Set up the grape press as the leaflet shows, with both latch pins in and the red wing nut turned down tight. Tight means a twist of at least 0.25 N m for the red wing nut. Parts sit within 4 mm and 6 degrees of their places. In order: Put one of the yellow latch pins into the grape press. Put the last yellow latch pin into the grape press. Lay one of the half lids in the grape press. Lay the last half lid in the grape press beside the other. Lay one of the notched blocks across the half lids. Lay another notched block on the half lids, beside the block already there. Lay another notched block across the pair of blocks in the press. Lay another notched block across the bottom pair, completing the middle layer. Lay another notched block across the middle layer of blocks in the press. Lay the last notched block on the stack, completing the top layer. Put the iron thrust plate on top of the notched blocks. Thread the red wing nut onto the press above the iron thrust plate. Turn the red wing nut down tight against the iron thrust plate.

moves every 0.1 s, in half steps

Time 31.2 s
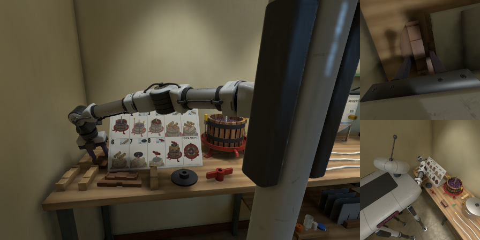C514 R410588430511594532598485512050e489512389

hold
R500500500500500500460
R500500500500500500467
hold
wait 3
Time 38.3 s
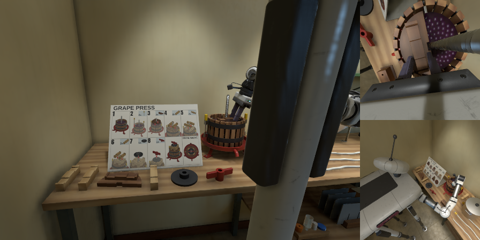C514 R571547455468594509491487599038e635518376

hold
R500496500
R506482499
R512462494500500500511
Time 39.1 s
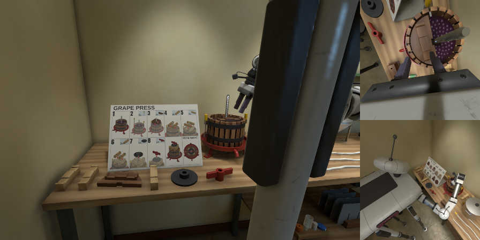C514 R573534447468594510492487599049e638512372

R431500436496502499500
R407522440493504499500
R392536443493504499500
R388542448494504501500
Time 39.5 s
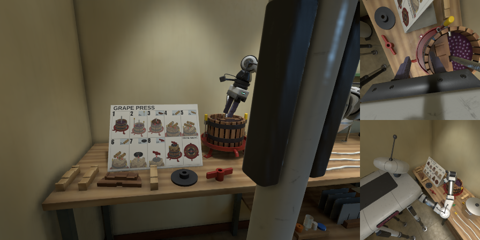C514 R555538435469595507495491600049e637512374

R389546451494504501500
R389546451494504501500e461516556
R387546452494504501500
R387546452494504501500
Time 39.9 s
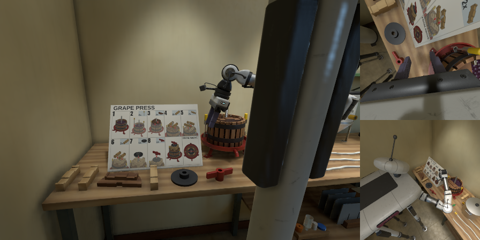C514 R532547425469595504498495600049e630515385

R389546451494506501500
R389546451494506501500
R389544451e422514571
R389544451497502500500e416518568
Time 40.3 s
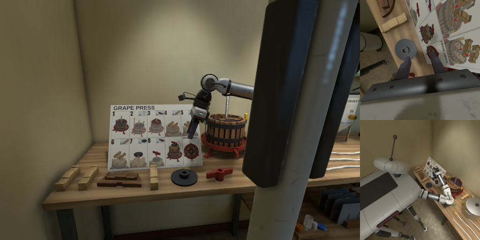C514 R510557415470595502501498600049e617516399

R387542452496502502500e405520565
R387542452496504502500e396520561
R387540449
R387538449
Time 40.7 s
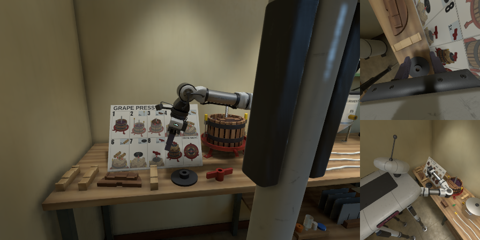C514 R487565406470595500503501600049e596520412

R387536449500500500500
R387536452
R392534453
R399532456
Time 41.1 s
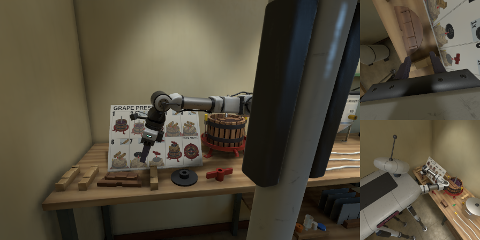C514 R465572396470596500503501600049e572523419

R423524465
R449516478e444516500
R475508490
hold
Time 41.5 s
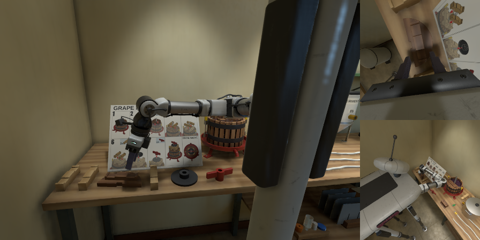C514 R455575392470595501503500600049e558525420

hold
hold
hold
R494516501
R489534501500500503500
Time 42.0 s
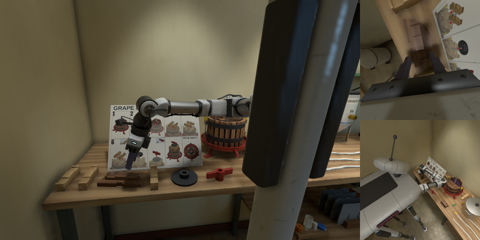C514 R455576392470595501503500600049e558526419

R484548500
R484550500
R484546500
R487538500
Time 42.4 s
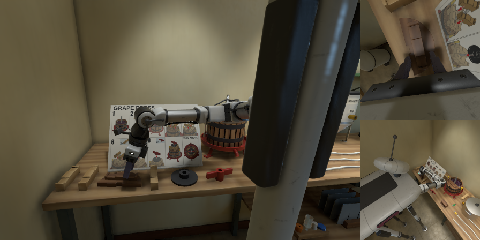C514 R452586392469595501503500600049e556530418

R494522501
R497508500
R499500502
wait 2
R500500500500500500460
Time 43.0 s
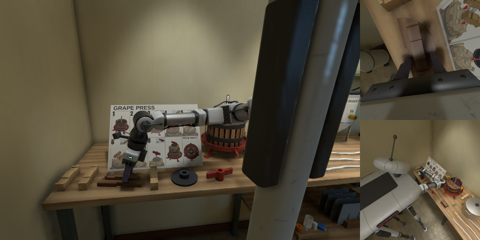C514 R451589392469595501503500600049e555532418

R500500500500500500460
R500500500500500500460
hold
R500500500500500500464
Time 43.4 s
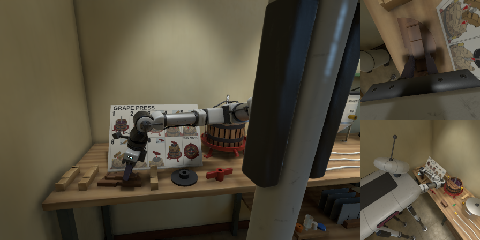C514 R451589392469595501503500600028e555532418

hold
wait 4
R500478500
R502454501
R507420511
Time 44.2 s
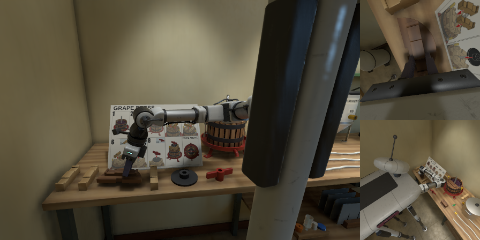C514 R451585392469595501503500600028e555530418

R515400522500498500500
R520382533
R523376539500498500500
R525374540500498500500e524440509
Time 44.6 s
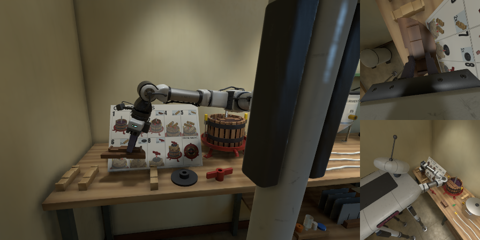C514 R455559399469595500502500600028e559518421

R528374542500496500500e526444505
R535380546e529448502
R546386551
R560400560500498500500
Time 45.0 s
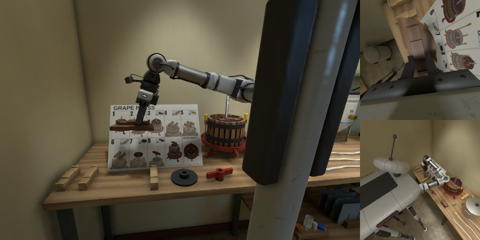C514 R463536409469595500500500600028e565507422

R573412565500496500500
R587432571
R598446572501498498500
R604458574501498498500e583502479
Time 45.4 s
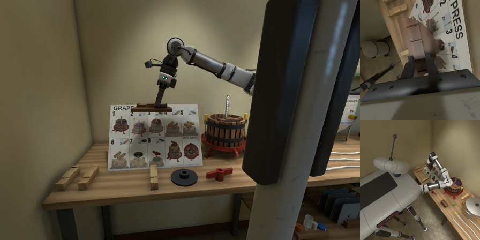C514 R481522423469595499498500600028e580502419

R607466574e577510477
R607470574500498500500e571508474
R606468576500498500500e577470467
R607470574500496500500e574466464
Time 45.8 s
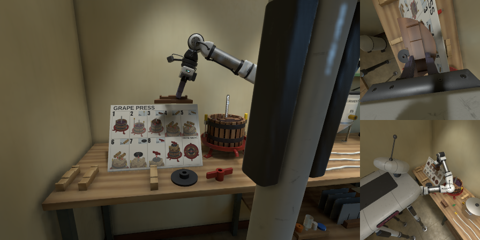C514 R503516438469595499496500600028e595501414

R609468575e568462462
R606468576500498500500e556462465
R606470576501498498500e546464467
R607470574e538456468
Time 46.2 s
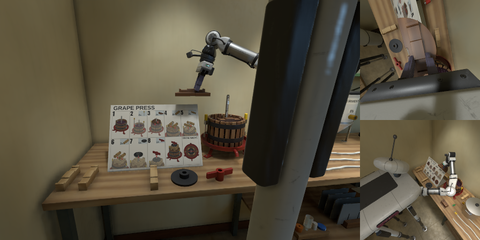C514 R524510453469595498494500600028e607494407

R607470574500498500500e532456469
R609468575500498500500e521448473
R607468574e508458483
R607474574501498498500e500456487
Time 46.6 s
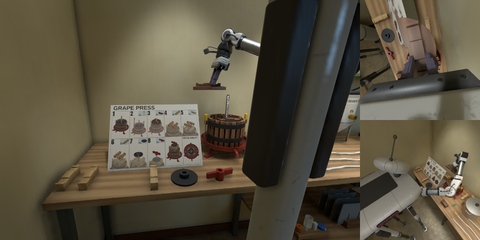C514 R544504466469595497493501600028e612485402

R606486573501496498500e492464494
R599512565
R586544552500496500500
R562584531
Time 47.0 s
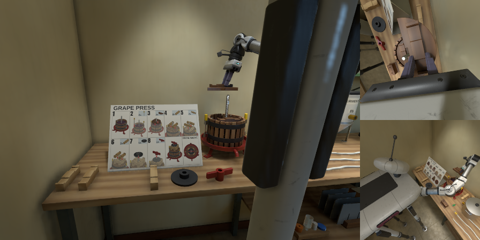C514 R565508480469595496490501599028e611482401

R539610512501496498500
R518624496
R505616491
R499592489499498502500
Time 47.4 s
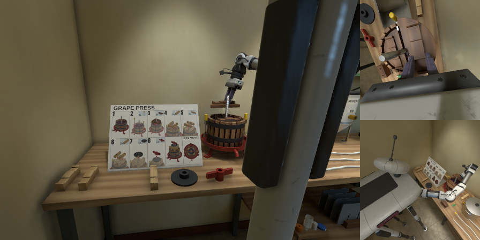C514 R569532479470595497488500599028e617494399

R499562492
R499530494
R500510497
R500498500
hold
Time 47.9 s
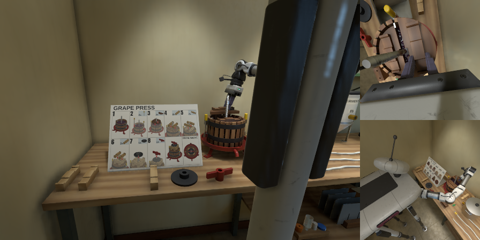C514 R569538478469595496488500599028e619499398

hold
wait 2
R500502490
R500504480502502501500
R501508476
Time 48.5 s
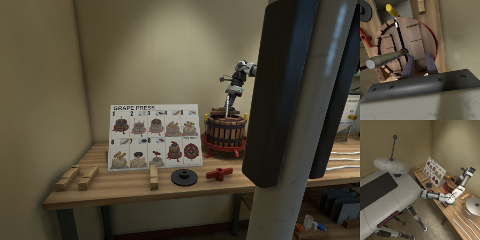C514 R569538476469595497488500599028e620499397

R500510480
R501516488
R501522496
R500526500
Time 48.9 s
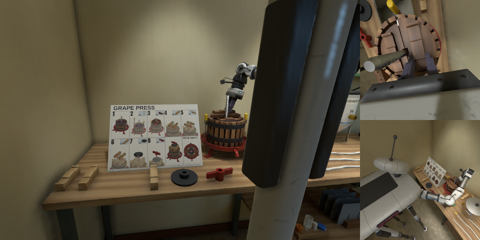C514 R569542474469595497489500599028e623502394

R500528500
R500526500
R500524500
R500514500
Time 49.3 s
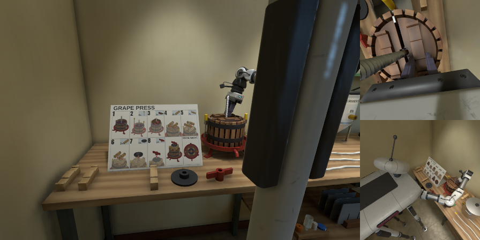C514 R569547474469595497488500599028e623504394

hold
hold
R500500500500500500510
hold
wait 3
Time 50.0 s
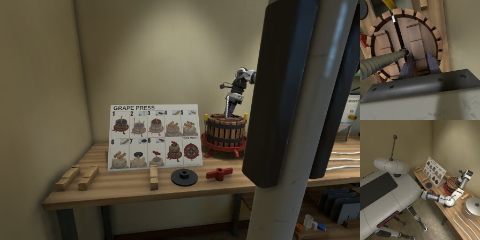C514 R569547474469595496488500599038e623505394

hold
R500498500
R507480501
R515458504500500500511
R523428516500500497500
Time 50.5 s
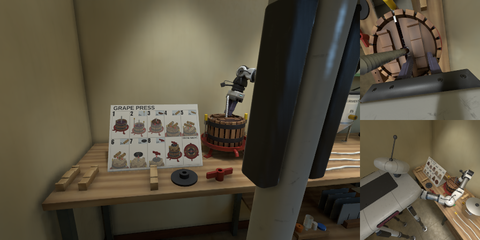C514 R570544474469595497489500599038e623503394

R522410530498502496500
R506404541498502493500
R481414541498502493500
R444442530499502492500
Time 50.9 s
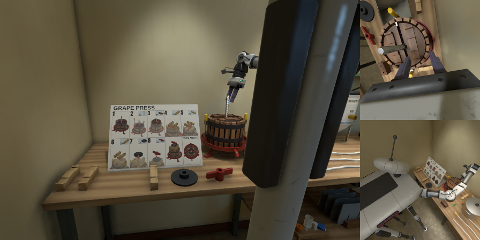C514 R572526481472596496490502599049e615491401

R411472516499504492500
R388506503499504492500
R378528496499502494500
R379552492499502494500
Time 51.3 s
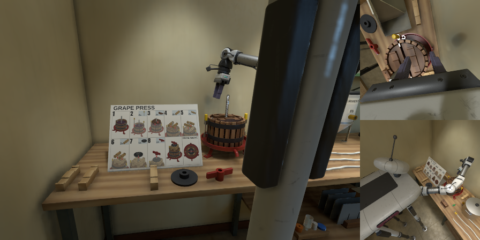C514 R551525483477597495492503600049e604488407

R385568494499502494500
R398586496498502493500
R410596501499502494500
R420602501499502494500
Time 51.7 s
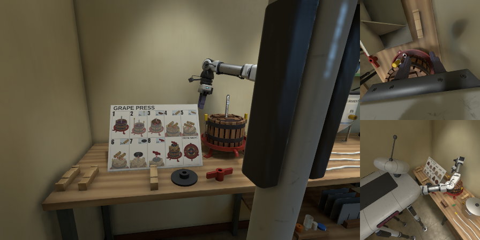C514 R530541482482598494494505600049e594495414

R430596501498502496500
R446576501498502496500
R465552503
R482524501
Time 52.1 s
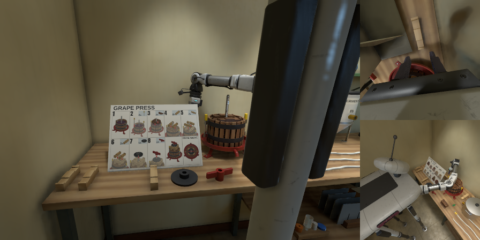C514 R519556482485599493495506600049e586501417

hold
R500500500
hold
hold
Re501484498
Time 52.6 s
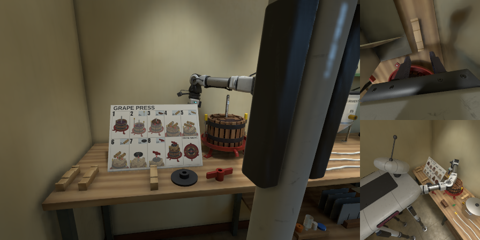C514 R518558482485599494495506600049e586502418

R498500499e500460497
Re491434498
Re489430494
Re482428494
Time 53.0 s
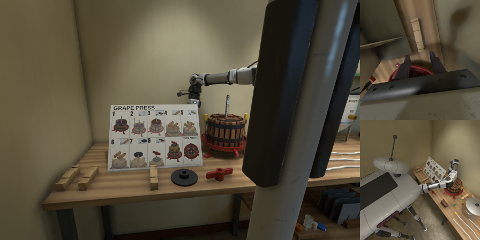C514 R518558482485599494495505600049e584491417

Re478432493
Re473436492
R500500500e469440491
Re465442490
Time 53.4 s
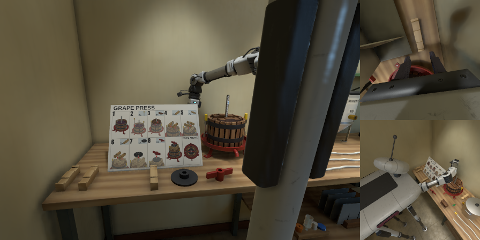C514 R518558482485599494495505600049e579478415

R500500500e462448490
Re462454490
hold
hold
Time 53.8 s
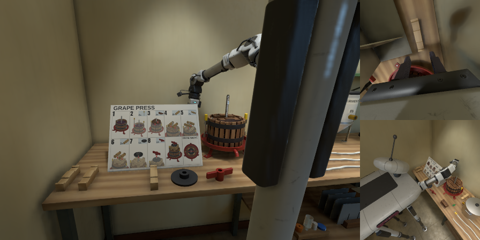C514 R518557482485599494495505600049e572470414

hold
hold
hold
R497518498
R495540496e505526509
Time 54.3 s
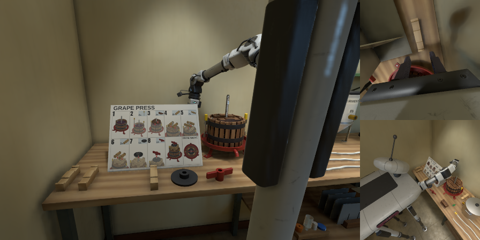C514 R518558482485599494495505600049e572470414

R491566495e512552517
R488578496e518568519
R488586496e512574520
R489586494500502500500
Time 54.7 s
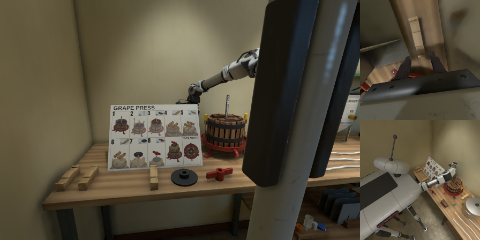C514 R516573481485599494495506600049e575482418

R489578494
R490564497
R494550498
R494540498
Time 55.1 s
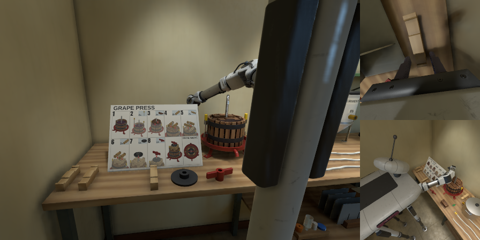C514 R514587480485599494496506600049e573491420

R497524498
hold
R500500500
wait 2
R500500500500500500460
R500500500500500500460
R500500500500500500460
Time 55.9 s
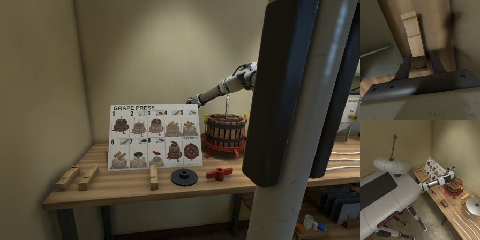C514 R513590480485599494496506600049e573493420

hold
hold
R500500500500500500467
hold
